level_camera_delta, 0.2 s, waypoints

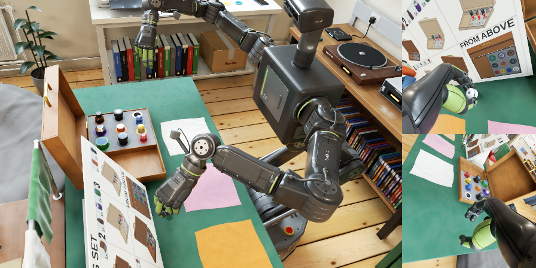R -149 715 1153, 1 100 -1, -15 -1 -99, 40, tips 15 19 124, 24 74 125, 6 75 125, -10 40 66, -22 39 59. L -29 786 515, 0 100 0, 74 0 67, 17, tips 15 -28 124, 23 -60 126, 6 -61 125, -10 -41 57, -21 -40 52. Base. Camera 1635, 5 69 72, 100 -8 0

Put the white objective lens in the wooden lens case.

R500500500500500500499t500500500i500500500m500500500r500500500l500500500 L503460505500500500485t500487497i499507498m500507497r499499499l500500500 B500500500
